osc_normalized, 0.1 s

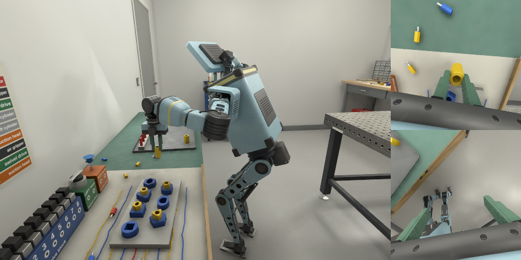R 307 -303 331, 0 0 -100, 0 -100 0, 110. L 242 566 129, 1 -1 -100, -93 -37 -1, 25. Base. Camera -381 1263 528, 48 -81 -33, -87 -49 -4

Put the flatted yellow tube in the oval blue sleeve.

[0.000, 0.000, 0.000, 0.000, 0.000, 0.000, -1.00, -0.118, 0.159, 0.003, -0.001, 0.003, 0.018, 0.71, 0.000, 0.000, 0.000]
